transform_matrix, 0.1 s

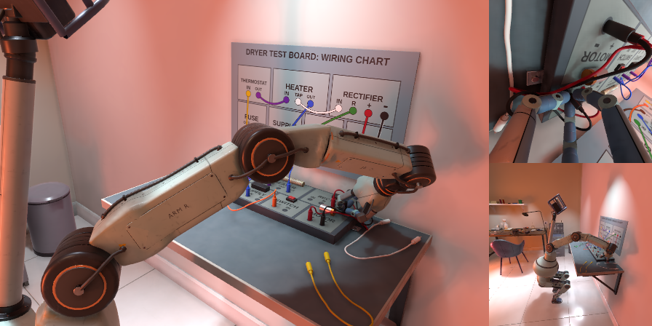R 615 -198 44, 25 65 -72, 17 70 69, 8, tips 0 -10 144, 12 6 146, -12 5 147. Base. Camera -222 -545 505, 71 61 -36, 66 -76 1
matrix: -0.953 0.169 0.252 0.615 0.295 0.705 0.645 -0.198 -0.068 0.689 -0.721 0.044; gripper: 0.008; thumb: 0.000 -0.010 0.144; index: 0.012 0.006 0.146; middle: -0.012 0.005 0.147
base: 0.000 0.000 0.000

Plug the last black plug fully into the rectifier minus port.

matrix: -0.947 0.213 0.240 0.615 0.317 0.746 0.586 -0.197 -0.054 0.631 -0.774 0.044; gripper: 0.023; thumb: 0.000 -0.020 0.147; index: 0.016 0.009 0.146; middle: -0.016 0.010 0.147
